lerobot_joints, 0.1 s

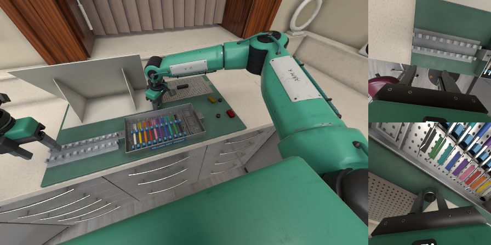R joints 98 23 -107 90 -85 70 -159, 639 -53 33, 9 8 -99, -70 71 -1, 30. L joints 130 68 -124 127 -77 85 54, 440 330 133, 0 0 -100, 0 -100 0, 68. Torso joints 616. Base. Camera 128 -23 501, 60 -20 -77, -31 -95 0
{"right_j1.pos": 98.4, "right_j2.pos": 22.9, "right_j3.pos": -106.9, "right_j4.pos": 89.6, "right_j5.pos": -85.2, "right_j6.pos": 70.0, "right_j7.pos": -158.9, "right_grip.pos": 28, "left_j1.pos": 130.0, "left_j2.pos": 68.4, "left_j3.pos": -124.0, "left_j4.pos": 127.2, "left_j5.pos": -77.1, "left_j6.pos": 84.5, "left_j7.pos": 54.0, "left_grip.pos": 62, "t1.pos": 615.7, "forward.pos": 0.0, "left.pos": 0.0, "turn_left.pos": 0.0}

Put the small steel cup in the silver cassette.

{"right_j1.pos": 98.5, "right_j2.pos": 23.0, "right_j3.pos": -106.7, "right_j4.pos": 89.6, "right_j5.pos": -84.9, "right_j6.pos": 70.3, "right_j7.pos": -159.2, "right_grip.pos": 0, "left_j1.pos": 130.0, "left_j2.pos": 68.4, "left_j3.pos": -124.0, "left_j4.pos": 127.2, "left_j5.pos": -77.1, "left_j6.pos": 84.6, "left_j7.pos": 54.0, "left_grip.pos": 62, "t1.pos": 615.7, "forward.pos": 0.0, "left.pos": -0.1, "turn_left.pos": 0.0}
